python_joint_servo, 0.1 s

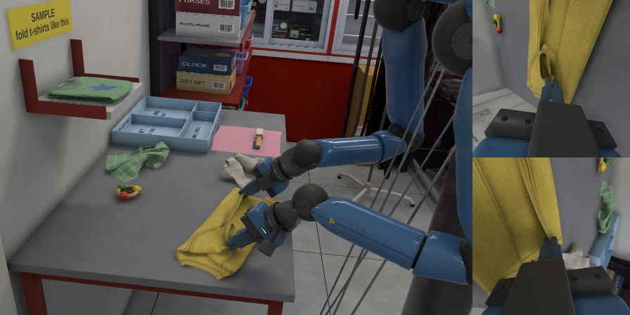R joints -28 -26 119 -35 -63 -35, 398 -175 844, 67 -22 -71, 67 -23 71, 3. L joints -28 -25 120 -9 -50 -78, 406 71 851, 67 -22 -71, -67 23 -71, 2. Torso joints 701. Base. Camera 366 850 1443, 6 -90 -43, -99 -9 7
right.servo_j([-0.493, -0.460, 2.081, -0.613, -1.106, -0.619])
right.gripper.move(0.003)
left.servo_j([-0.491, -0.435, 2.087, -0.153, -0.881, -1.357])
left.gripper.move(0.002)
torso.move(0.701)
base.move(0.000, 0.000, 0.000)

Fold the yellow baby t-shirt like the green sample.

right.servo_j([-0.497, -0.464, 2.082, -0.617, -1.105, -0.613])
right.gripper.move(0.000)
left.servo_j([-0.492, -0.443, 2.088, -0.155, -0.873, -1.354])
left.gripper.move(0.000)
